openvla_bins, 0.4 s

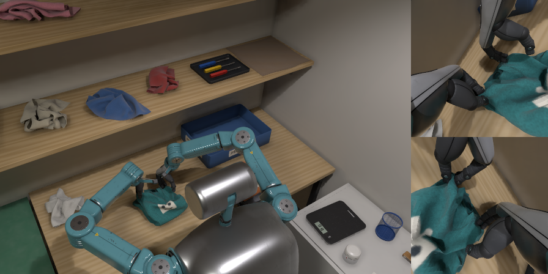R -166 223 1649, 21 86 46, -73 -18 66, 51, tips 15 14 124, 21 80 125, 4 80 126. L -281 244 1588, -1 84 53, 17 53 -83, 0, tips 16 -37 125, 21 -51 126, 6 -48 125. Base. Camera 1311, 4 -76 -65

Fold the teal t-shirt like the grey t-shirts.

128 131 130 128 128 128 136 128 128 128 128 128 128 128 128 128 128 128 128 128 128 128 0 128 128 128 128 128 128 128 128 128 128 128 128
